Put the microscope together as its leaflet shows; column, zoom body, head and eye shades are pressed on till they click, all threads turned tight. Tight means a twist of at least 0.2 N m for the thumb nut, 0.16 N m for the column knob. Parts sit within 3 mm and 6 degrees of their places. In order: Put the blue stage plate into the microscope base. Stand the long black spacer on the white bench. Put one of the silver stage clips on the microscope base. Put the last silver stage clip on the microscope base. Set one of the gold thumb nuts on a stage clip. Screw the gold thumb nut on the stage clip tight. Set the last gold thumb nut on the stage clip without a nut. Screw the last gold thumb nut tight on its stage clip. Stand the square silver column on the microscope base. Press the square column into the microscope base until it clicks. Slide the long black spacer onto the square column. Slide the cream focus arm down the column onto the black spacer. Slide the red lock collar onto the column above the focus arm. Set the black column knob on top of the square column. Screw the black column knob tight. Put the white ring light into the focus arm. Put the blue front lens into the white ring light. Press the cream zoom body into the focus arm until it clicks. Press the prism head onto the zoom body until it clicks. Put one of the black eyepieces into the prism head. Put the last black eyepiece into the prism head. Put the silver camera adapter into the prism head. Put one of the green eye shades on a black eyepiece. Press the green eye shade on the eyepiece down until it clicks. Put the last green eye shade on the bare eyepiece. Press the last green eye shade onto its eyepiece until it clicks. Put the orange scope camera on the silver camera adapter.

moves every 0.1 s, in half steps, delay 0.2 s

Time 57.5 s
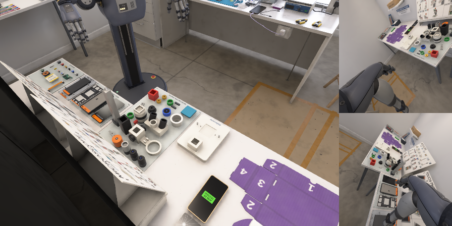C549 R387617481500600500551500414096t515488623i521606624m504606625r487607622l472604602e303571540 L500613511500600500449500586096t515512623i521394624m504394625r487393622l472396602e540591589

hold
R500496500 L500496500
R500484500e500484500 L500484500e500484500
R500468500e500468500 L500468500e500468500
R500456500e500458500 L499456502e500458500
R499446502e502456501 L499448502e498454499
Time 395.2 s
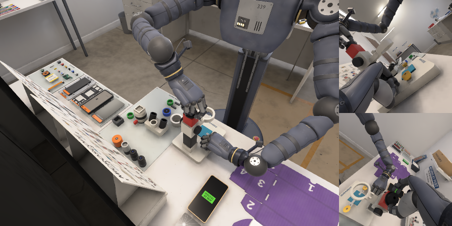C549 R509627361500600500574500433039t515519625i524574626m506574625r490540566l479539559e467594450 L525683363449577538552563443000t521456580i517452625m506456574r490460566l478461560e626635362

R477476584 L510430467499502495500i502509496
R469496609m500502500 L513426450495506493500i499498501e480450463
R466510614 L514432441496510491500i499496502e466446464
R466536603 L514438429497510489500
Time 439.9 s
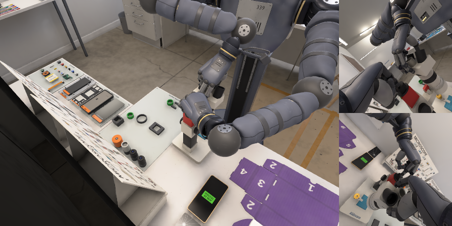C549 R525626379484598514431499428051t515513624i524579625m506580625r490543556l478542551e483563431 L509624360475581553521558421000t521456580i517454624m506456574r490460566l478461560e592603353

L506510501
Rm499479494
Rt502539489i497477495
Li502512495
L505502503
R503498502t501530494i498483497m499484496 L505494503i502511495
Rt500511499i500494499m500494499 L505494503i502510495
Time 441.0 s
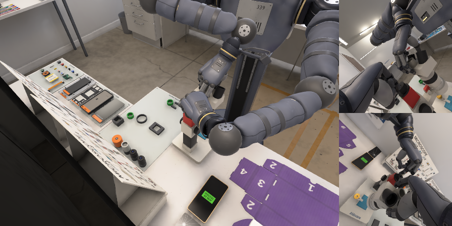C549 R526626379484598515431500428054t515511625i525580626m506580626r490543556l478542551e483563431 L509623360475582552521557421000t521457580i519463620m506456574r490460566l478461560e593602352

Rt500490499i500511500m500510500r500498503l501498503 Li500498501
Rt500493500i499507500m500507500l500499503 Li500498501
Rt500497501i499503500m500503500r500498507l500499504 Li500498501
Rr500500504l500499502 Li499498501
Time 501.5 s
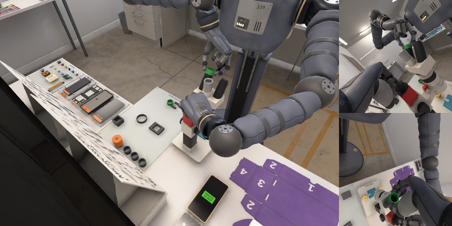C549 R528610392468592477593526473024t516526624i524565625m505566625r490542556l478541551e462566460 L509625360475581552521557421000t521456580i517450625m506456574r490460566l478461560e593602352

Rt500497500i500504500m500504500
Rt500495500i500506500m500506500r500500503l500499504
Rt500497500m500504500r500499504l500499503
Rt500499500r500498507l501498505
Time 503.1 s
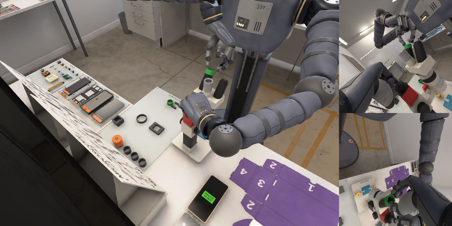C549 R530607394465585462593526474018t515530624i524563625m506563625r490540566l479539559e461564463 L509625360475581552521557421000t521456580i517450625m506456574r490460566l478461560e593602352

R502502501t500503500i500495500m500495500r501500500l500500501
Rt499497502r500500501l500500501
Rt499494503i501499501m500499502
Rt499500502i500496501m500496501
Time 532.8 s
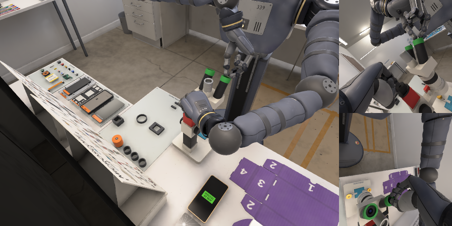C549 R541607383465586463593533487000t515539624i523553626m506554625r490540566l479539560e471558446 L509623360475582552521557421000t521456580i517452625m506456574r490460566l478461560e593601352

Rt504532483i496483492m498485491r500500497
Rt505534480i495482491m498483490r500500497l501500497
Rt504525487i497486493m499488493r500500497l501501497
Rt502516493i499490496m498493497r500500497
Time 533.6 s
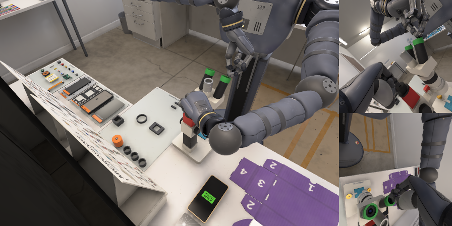C549 R541607383464586463593533487000t515548622i525550625m505548624r490540561l479540555e471558446 L509624360475582552521557421000t521456580i517452625m506456574r490460566l478461560e593601352

R489524491l500501499 L504534498i500504499
R484530488t500499499r500501500l500501500 L501536498
R480536483i500501500m500503502r500501501l500500501 L500536500i501506498
R476540481502502501500t500500499i501503501m500504502 Li501507498
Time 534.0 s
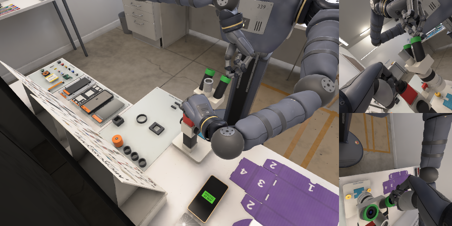C549 R542608383465586462594532487000t515544623i524549625m505548624r490541559l479540553e471559446 L510625359473581552521558421000t521456580i516446626m506456574r490460566l478461560e592602353

Li501508498
R473538482t500501499 Li501509497
Rm499504502r500500501 Li502510497
Ri503507502 Li502514495
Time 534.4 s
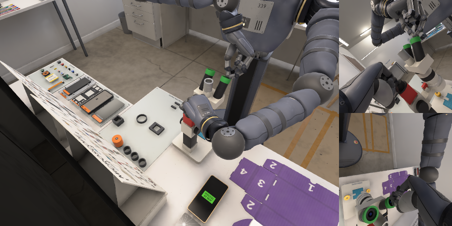C549 R542609383466586461594532487000t514541623i523545624m505548624r490542560l479540554e471560446 L510625359473581552521558421000t521456580i516445626m506456574r490460566l478461560e591602353

Rt501502499 Li503516495
Li503517494
R472534484t501502499i504509503 Li503517494
R477522489e496506502 L499530502i503518494
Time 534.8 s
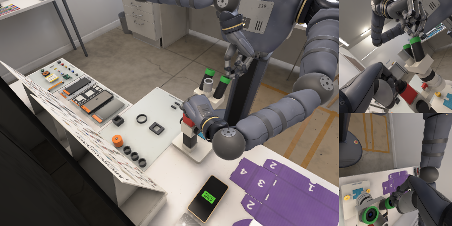C549 R542609383466586461594532487000t513540622i522544623m504549623r490542561l479540554e471560446 L510625359473581553521558421000t521456580i516444627m506456574r490460566l478461560e591602353

R482508494t501502499e498498503 L498528503i503519493
R489498498m500503502e499498502 L498522503i503519493
R496492502i503507502e499496502 L500516504
R500490504t500494501i504510502m501505501r500499501l500500502 L500510507i503518493
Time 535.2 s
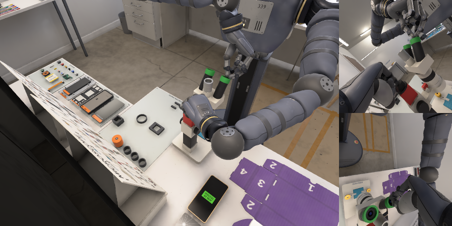C549 R542609383465586462594532486000t513540622i524546624m504550624r490542561l479540554e471559446 L510625359473580553520558421000t521456580i516446626m506456574r490460566l478461560e591602353

R503492502t500483502i502520502m501516501r499500502l500499504 L503508506i502517493
R504498500t501478502i502525502m501522500 L506508506i501516493
R504500500t501482501i500521500m501518500r500500502 L508508502i501515493
R500502500501500498500t501491500i499511498r500500502l501500502
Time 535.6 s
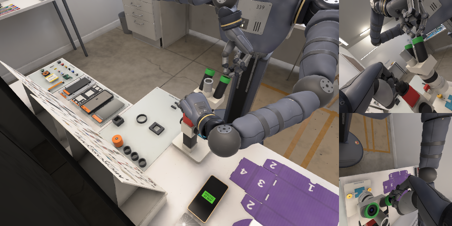C549 R541607384465586463594533486007t513535622i527556627m505558626r490541562l478540556e471557447 L508624360475581553521558421000t521456580i519452625m506456574r490460566l478461560e592602352

R497502501t501497501i498504499r500500502 Li502512495
R497504501i498500499r500500502
Rt500501501m500499500
R501504498t500501500r500499501 Li501508496
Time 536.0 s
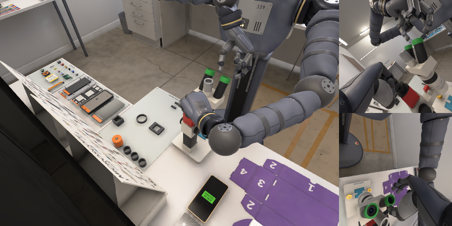C549 R541606384465586463594532486043t514518623i526576626m506575626r490541564l479539559e471557447 L509624361475581552521558421000t521456580i518456623m506456574r490460566l478461560e593602352

R501504498 Li501510495
R501506498t501501500i499499499m501500499
hold
R501506498 Li501506497
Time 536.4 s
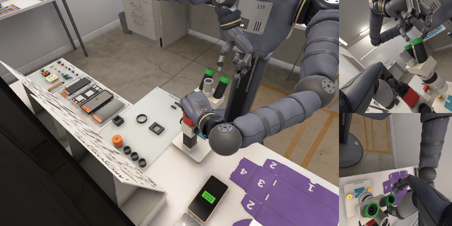C549 R541607384465586463594532486041t515518624i525575626m506574626r490541566l479539560e471557447 L509624360475581552521557421000t521457581i518456623m506456574r490460566l478461560e593602352

R501506498 Li501507497
R499510497 Li501507497
R496514495 Li501506497
R496514495 Li501506498
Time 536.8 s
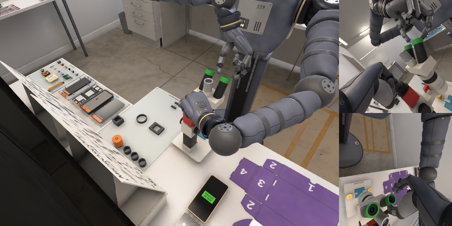C549 R540607383465586463594532486040t515519624i524574625m507575625r490540566l479539560e471558447 L509624360475581552521557421000t521456580i518455623m506456574r490460566l478461560e593602352

R496512495 Li500505498
R499510497 Li500504498
R501506498
hold
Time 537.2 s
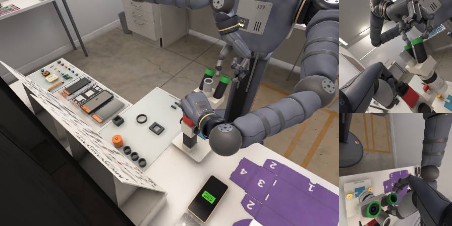C549 R539610382465586463594532486040t515519624i524574625m507575625r490540566l479539560e470559447 L509624360475581552521557421000t521456580i518454624m506456574r490460566l478461560e593602352

Rt500504500i500497500m500496500
Ri500496500
Rt500504500i500496500m500496500
Rt500504500i500496500m500496500 Li500503499
Rt500504500i500496500m500496500
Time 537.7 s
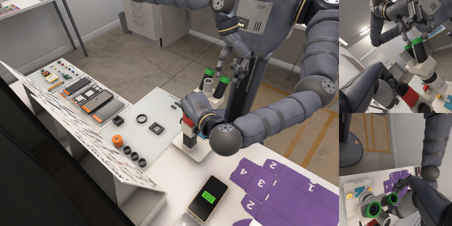C549 R539610382465586463594532486035t515522624i524572625m507572625r490540566l479539560e470560447 L509624360475581552521557421000t521457580i518455623m506456574r490460566l478461560e593602352

Rt500504500i500496500m500496500 Li500502499
Rt500499500i500499500m500495500 Li499502499
Rt500508498i499498499m499497499l500500499
Rt501517495i499494498m499494497r500500497l500500497
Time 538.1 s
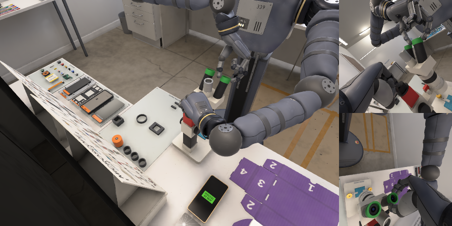C549 R539610382465586463594532486028t515524625i524568625m507568625r490540566l479539560e470560447 L509624360475581552521557421000t521456580i518454624m506456574r490460566l478461560e593602352

Rt501518495 Li499501499
Rt501515497i499493499r500500497l501500497
Rt501514497m500493498r500500497l501501497
Rt501515496i499492498
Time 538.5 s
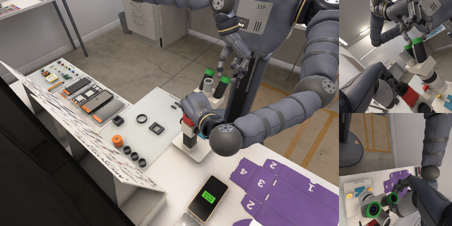C549 R539610382465586463594532486026t516527624i524567625m506567625r490540563l479539557e470560447 L509624360475581552521557421000t521456580i518454624m506456574r490460566l478461560e593602352

Rr500500497l500500498
R502502501t501516496m500492497r500501497l500500498
R503498502i499492498l500500498
R506492506t501517495r500501497l500501498
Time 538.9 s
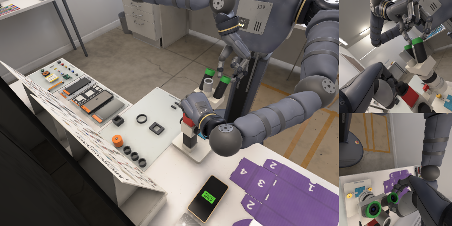C549 R539610382465586463594532486025t516527624i524567625m506567625r490540560l479540554e470560447 L509624360475581552521557421000t521456580i518454624m506456574r490460566l478461560e593602352

R508490507 L504508505
R506490506t501518495i499491498m500491497r500501498l500501499 Li499501499
Rl500501499 Li499500499
Rr499501499
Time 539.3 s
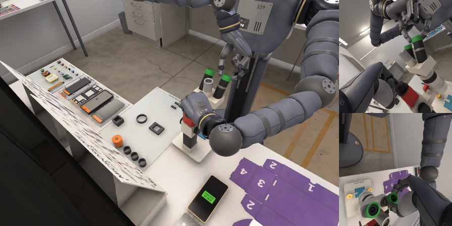C549 R540608383465586463594532486025t516527624i524567625m506567625r490541557l478541552e470559447 L509624360475581552521557421000t521456580i518454624m506456574r490460566l478461560e593602352

Rt501519494r499501499 Li499499500
Li499498500
Ri498490497m500490496
Rt501520494 Li498497500
Li498497500
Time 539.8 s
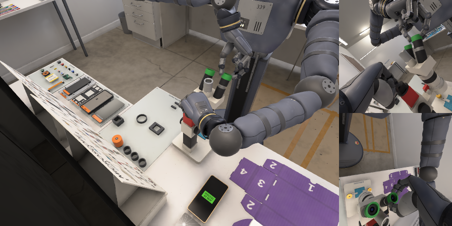C549 R540608383465586463594532486025t516527624i524567625m506567625r490543556l478541551e470558447 L509624360475581552521557421000t521456580i517454624m506456574r490460566l478461560e593602352

Li498496501
R502502501 L504506505i498495501
R498510499 L503500506i498495501
R494520494t500515496i499492498m500492497 L500494507i497493501
Rt500505499i500497499m500497499 L500494507
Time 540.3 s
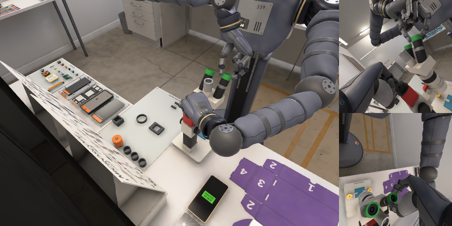C549 R540608383465586463594532486025t516527624i524567625m506567625r490543556l478542551e470558447 L509624360475581552521557421000t521456580i517453624m506456574r490460566l478461560e593602352

R500506500t500499500i500501500m500501500 Li499496501
Rt500498500i500503500m500503500 Li500501500
Rt500498500i500504500m500504500
Rt500497500i500504500m500504500 Li500501500
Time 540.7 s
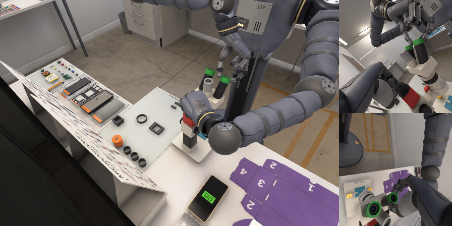C549 R539610382465586463594532486027t515525624i524567625m507568625r490543556l478542551e470560447 L509623360475582552521557421000t521456580i517450625m506456574r490460566l478461560e593601352

Rt500494500i500505500m500505500r500499504l500499504
Rm500504500r500499503l500499503
Rr500498506l501498506
Rt500499500r500499504l501500503
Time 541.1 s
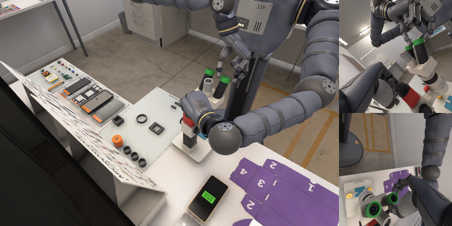C549 R539610382465586463594532486036t515522624i524572625m507573625r490542556l478541552e470560447 L509623360475582552521557421000t521456580i517453624m506456574r490460566l478461560e593601352

Ri499501500l500500503
Rr500500502l500500502
R501502503r500500502
Rr500500502
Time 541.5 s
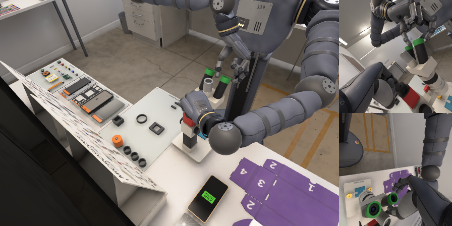C549 R539610382465586463594532486042t515518624i523575625m507575625r490541563l478540557e470560447 L509623360475582552521557421000t521456580i517453624m506456574r490460566l478461560e593601352

Rr500500502l501500501
R504498505t500495500i500505500m500505500
R512476512
R517450519r500500501
R507424523500506496500l500499501e502466517
R486416520501510494500e494468531
